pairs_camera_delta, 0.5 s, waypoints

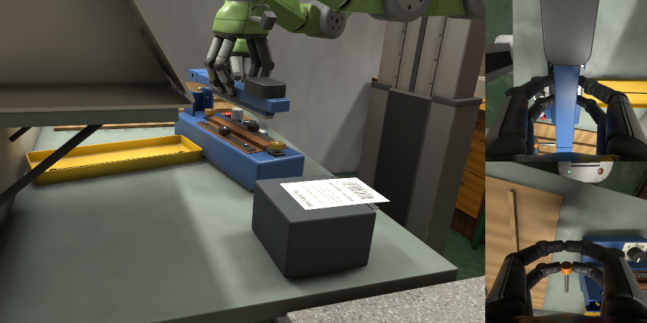R -33 -169 1032, -11 94 31, 53 32 -78, 0, tips 19 -8 130, 18 5 130, -18 15 130, -18 -15 131. L -8 -134 774, -5 94 35, -86 14 -50, 29, tips 18 22 146, 18 -23 146, -18 -23 146, -18 22 146. Base. Camera 292, 5 -94 -35

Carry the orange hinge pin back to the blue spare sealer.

R: position x=+40 y=+21 z=-50 rotation rx=+0.1 ry=+0.1 rz=-0.5 thumb thumb_x=+0 thumb_y=+1 thumb_z=-1 index index_x=+0 index_y=-3 index_z=-1 middle middle_x=+0 middle_y=-4 middle_z=-1 ring ring_x=+0 ring_y=+4 ring_z=-2 | L: position x=-1 y=+0 z=-1 rotation rx=+0.0 ry=-0.1 rz=+0.0 grip=-15 thumb thumb_x=+0 thumb_y=-33 thumb_z=-17 index index_x=-1 index_y=+46 index_z=-28 middle middle_x=-1 middle_y=+46 middle_z=-28 ring ring_x=-1 ring_y=-46 ring_z=-29 | base forward=+0 left=+0 turn_left=+0.0
